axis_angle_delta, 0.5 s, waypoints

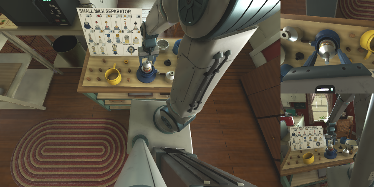R 395 131 151, -1 -1 -100, -21 98 -1, 69. Base. Head 3 69. Camera -21 153 678, 36 2 -93, 5 -100 0

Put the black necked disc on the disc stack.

position: 1.1 -1.6 5.7
